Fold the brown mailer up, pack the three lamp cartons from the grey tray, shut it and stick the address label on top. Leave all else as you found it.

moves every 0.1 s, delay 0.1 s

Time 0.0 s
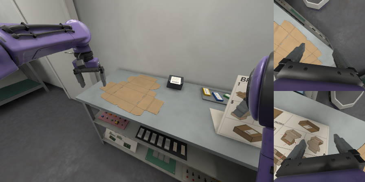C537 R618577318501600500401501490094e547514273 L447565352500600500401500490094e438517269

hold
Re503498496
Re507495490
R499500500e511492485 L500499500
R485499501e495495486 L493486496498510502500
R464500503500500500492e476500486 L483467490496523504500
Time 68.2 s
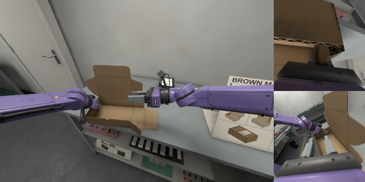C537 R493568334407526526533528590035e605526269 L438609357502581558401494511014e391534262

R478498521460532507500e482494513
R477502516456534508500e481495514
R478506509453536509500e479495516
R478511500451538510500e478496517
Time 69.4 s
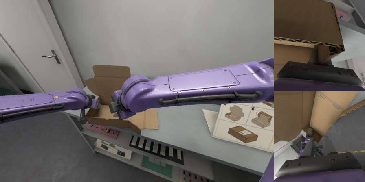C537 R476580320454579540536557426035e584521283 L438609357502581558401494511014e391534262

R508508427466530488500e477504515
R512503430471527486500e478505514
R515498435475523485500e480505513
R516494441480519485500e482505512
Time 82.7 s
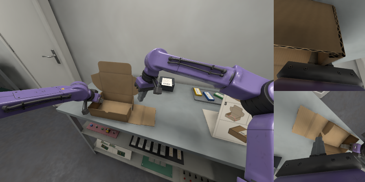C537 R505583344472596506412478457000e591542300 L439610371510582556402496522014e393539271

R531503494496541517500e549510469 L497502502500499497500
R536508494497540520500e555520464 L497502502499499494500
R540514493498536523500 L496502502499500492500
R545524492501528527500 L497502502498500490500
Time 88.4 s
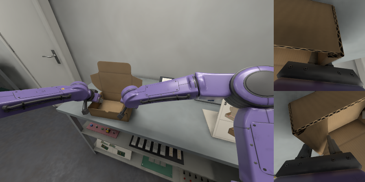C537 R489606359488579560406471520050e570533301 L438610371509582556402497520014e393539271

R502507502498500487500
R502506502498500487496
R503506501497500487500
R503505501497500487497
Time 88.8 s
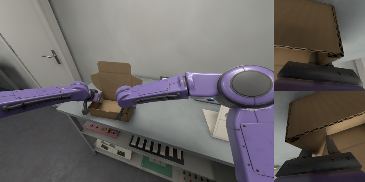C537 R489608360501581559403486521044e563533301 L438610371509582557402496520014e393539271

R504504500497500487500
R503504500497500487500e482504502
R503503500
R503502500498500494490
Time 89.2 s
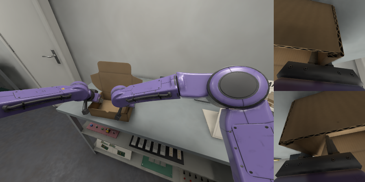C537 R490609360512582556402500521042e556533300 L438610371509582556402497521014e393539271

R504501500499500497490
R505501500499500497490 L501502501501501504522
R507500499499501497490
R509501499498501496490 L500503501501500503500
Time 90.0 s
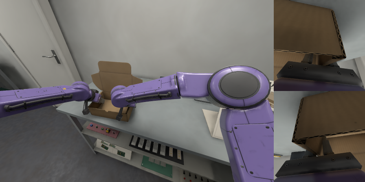C537 R492608359515581556402504520023e557532300 L438610371507582557402494521036e394538271

R504503501498501496490
R503503501498501496491
R502502501498501497492
R502503501498500497493
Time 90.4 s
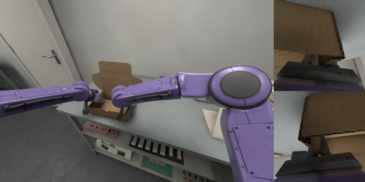C537 R493609359517581556402506521014e557532300 L438610371506582557402493521036e394538271

R501503501498500497493
R502503500498500497493
R502503500498501497508
R502503500498501496500
R501503501498500495500
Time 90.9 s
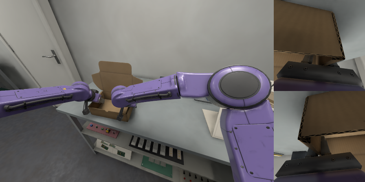C537 R494609359518581555403507521015e557532300 L438610371506582557402493521036e394538271

R501503501499500496508
R501505501 L499502501
R501508501
R502511501499500498500
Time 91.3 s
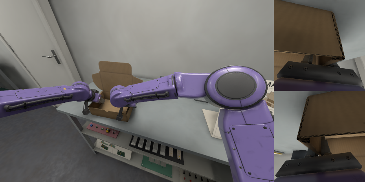C537 R494609359520581555403510521016e555532300 L438610371506582557402493521036e394538271

R502514501499500498508e498506505
R502517500e498507505
R502517501
R503516501499500499508
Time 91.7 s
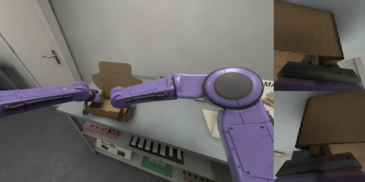C537 R494611359521581554403511521018e555533301 L438610371506582557402493521036e394538272

R503515501
hold
hold
hold
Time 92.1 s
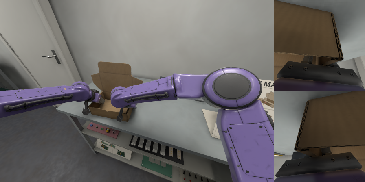C537 R494611359520583553403510521017e555534302 L438610371506582557402493521036e394538272

hold
R502510502
R501506502503499500500
R501502503503499501500
R500498503503499502500
R500496503503499502500
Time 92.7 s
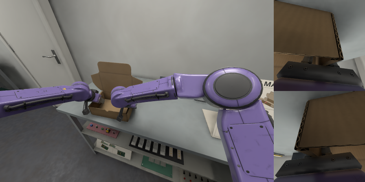C537 R494611359520583552403510521017e556534301 L438610371506582557402493521036e394538272

R500496503
R500497502502499501508
hold
R500499500501500500508
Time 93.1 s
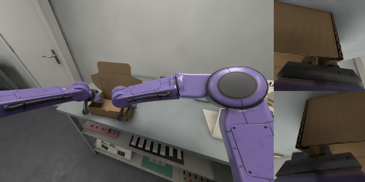C537 R494610359518582554402507521016e557533300 L438610371506582557402493521036e394538271

hold
R500500500501500500508
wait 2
R501501501500500499500
R501500501500500499508
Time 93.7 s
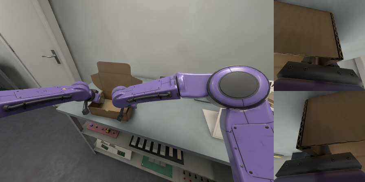C537 R494610359517582555402506521015e557532300 L438610371507582557402493521036e394538271

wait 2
R504501501500498499490 L503502500501499500500
R508501503500497499500 L506502498501497500500
R516502504500495498493e518502503 L513502495501495500500
R521502506500493498493e525503503 L518502493500493500500
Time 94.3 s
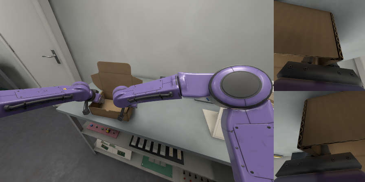C537 R495610359516582555402505520014e558532300 L439610371506582557402493520036e395537271

R525502507500492498493e529503502 L521502491500492500500
R526501507500492498500e529503500 L522502490500492500500
R522501506500493497500e524503500 L518502491501493500500
R517501505500495497500 L514502493501494500500
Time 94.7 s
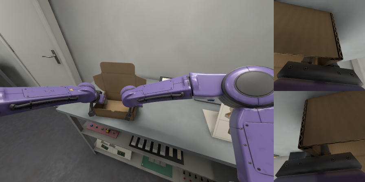C537 R501610361510582556401504512013e568533301 L445610368501582557401493512036e401533272

R511501504500497497500 L508502496
R506501502500499497527 L504502499501498500504
hold
R501501501
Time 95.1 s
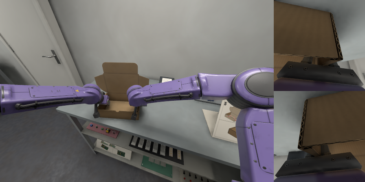C537 R505610362508582557400505507018e573534301 L448610366498582557401493507040e405530273

hold
R500498500 L500500500500500499500
R500486496499500501500 L500488497499500498500e493501494
R499472491497500503504 L500474492497500497505e488499487
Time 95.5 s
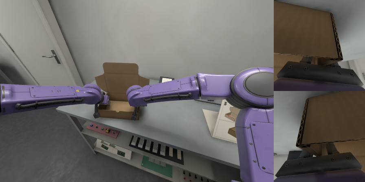C537 R506610362510582557400507507040e572534301 L449610366498582557401493507040e405530273

R499461485495500505500 L498461487495500496500e485497481
R501458479493500505505 L497457481493500496505e484497479
R504460474491500505500 L493458476491500496500
R507463471489500504507 L490462472489500497507
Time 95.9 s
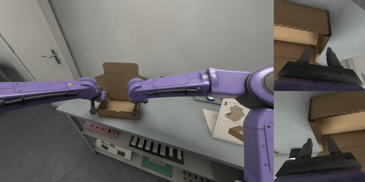C537 R506600358506584553400503507049e577531297 L448600363501585553400497507050e401529268

R510466467487500503500 L485466469487500498500
R512470466487500502500e519493484 L483470468486500500500
R510479473490500501500 L487478475
hold
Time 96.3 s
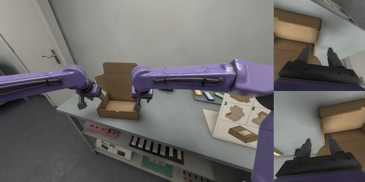C537 R508588349503590543400500507056e583527291 L444589353503590543400500507057e396528260

L497496495497500500500
L499499499498500500500
L499500500
hold
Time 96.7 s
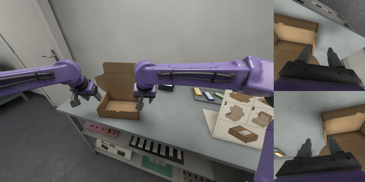C537 R510586345503592538400500507056e585527289 L442586350503593538400500507057e396528258

hold
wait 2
L500500499
hold
hold
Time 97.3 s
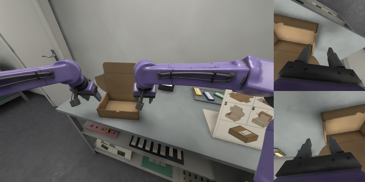C537 R510586345503593538400500507056e585527289 L442586350503593537400500507057e396528258

hold
hold
R520491504
R540482508e532506489
R558474512e544510484
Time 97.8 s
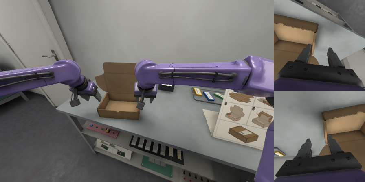C537 R512585345503593538400500507056e586527289 L442586349503593537400500507057e396528258

R565472512e545513482 L502499500
R566471513e542515481
R566471513e538516481
R566471514e534516481
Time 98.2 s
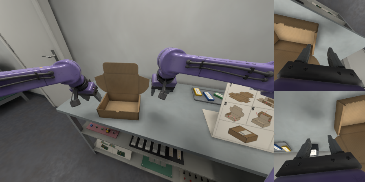C537 R532576350502592538400500507056e599531284 L442586350503593537400500507057e396528258

R563473513e528514483
R546480509499501500500e519510488
R526489505
R510495502
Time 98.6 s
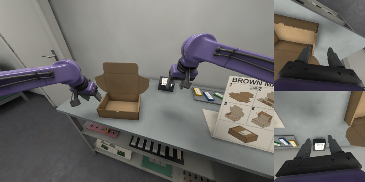C537 R550568353502593537400499507056e609535278 L442586350503593537400500507057e395528258

hold
hold
hold
R500499500 L500499500
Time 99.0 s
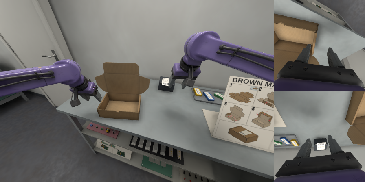C537 R551567354502593537400500507056e610536278 L442586350503593537400500507057e396528258

R500496500e500496500 L500496500e499497501
R500491500e500491500 L499491500e499492501
R500484500e501485500 L500485500e499485501
R500479499e500479500 L500479499e499479500
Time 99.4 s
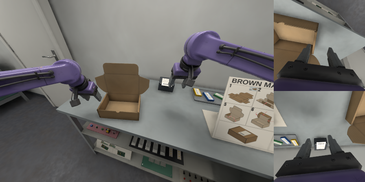C537 R551567354503593537400500507056e610536278 L442586350503593537400500507057e396529258

R500473499e500474500 L500473499e500474500
R500468500e499470499 L500468500e501471499
R500466500e498469499 L500466500e501470499
R500467500e498469499 L500466500e501471499
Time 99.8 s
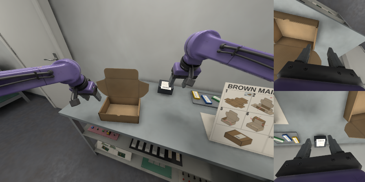C537 R551566354502593537400500507056e610537278 L442585350503593537400500507057e395529258

R500471500e500472500 L500470500e500472500
R500472500e500472500 L500472500e500472500
R500472500e500472500 L500473500e500472500
R500471500e500472500 L500472500e500472500
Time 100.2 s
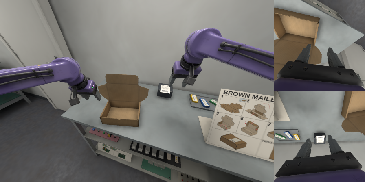C537 R551566354502593537400500507056e610536278 L442584350503593537400500507057e396529258

R500472500e500472500 L500472500e500472500
R500471500e500472500 L500471500e500472500
R500472500e500472500 L500472500e500472500
R500473500e501472500 L500473500e500472500
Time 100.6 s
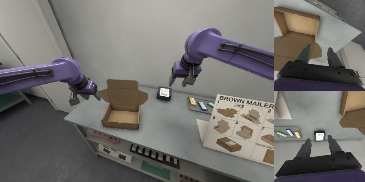C537 R551565354502593537400500507056e610536278 L442584350503593537400500507057e396529258

R500472500e500472500 L500472500e500471500
R500471499e500471500 L500471500e500471500
R500472499e500472500 L500472500e500471500
R500472499e500472500 L500472500e500472500
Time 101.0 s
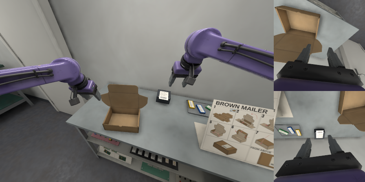C537 R551565354503593537400500507056e610536278 L442584350503593537400500507057e396529258

R500472500e500472500 L500472500e500472500
R500472500e500472500 L500472500e500472500
R500472500e500472500 L500472500e500472500
R500472500e500472500 L500472499e500472500
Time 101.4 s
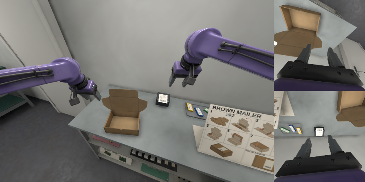C537 R551565354503593537400500507056e610536278 L442584350503593537400500507057e396529258

R500473500e500472500 L500473499e500472500
R500472500e500472500 L500472500e500472500
R500473500e500472500 L500473500e500472500
R500473500e501473500 L500473500e500473501
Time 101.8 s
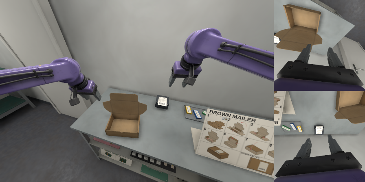C537 R551566354503593537400500507056e610536278 L442584350503593537400500507057e396529258

R500476500e501474500 L500476500e499473501
R500480500e502477501 L500480500e499476501
R500486500e502483501 L500486500e499482501
hold
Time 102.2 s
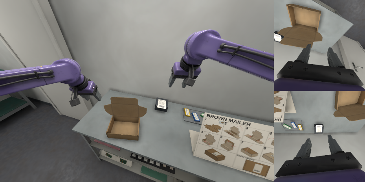C537 R551567354503593537400500507056e610536278 L442586350503593537400500507057e396529259

hold
hold
hold
hold
B500500496
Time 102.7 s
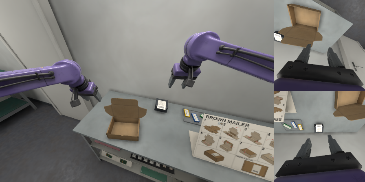C537 R551567354503593537400500507056e610536278 L442586350503593537400500507057e395528259

B501500490
B502500482
B502500474
B503500466
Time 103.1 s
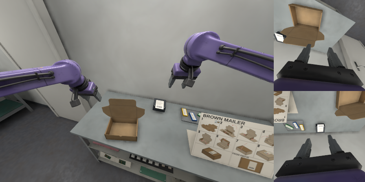C537 R551567354503593537400500507056e610536279 L442586350503593537400500507057e395528258

L502499500 B504500460
R501499499 B504500454
B505500447
R501499499 B505500441
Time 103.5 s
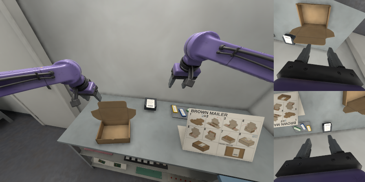C537 R551567354503593537400500507056e609536280 L442586350503593537400500507057e395528256

L501500500 B506500436
R502500500 B506500431
B507500426
L501500500 B507499422
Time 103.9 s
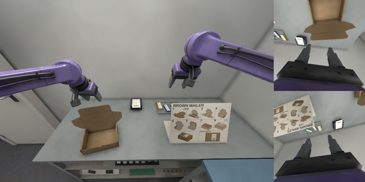C537 R552567354503593537400500507056e609536280 L442586350503593537400500507057e395528255

R501500499 L501499500 B508499419
B508499416
L501499500 B508499414
B508499412
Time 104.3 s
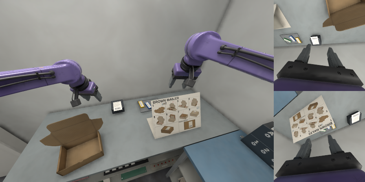C537 R552567354503593537400500507056e609536280 L443586350503593537400500507057e395528255

B508499412
B508499412
B508500413
B508500414
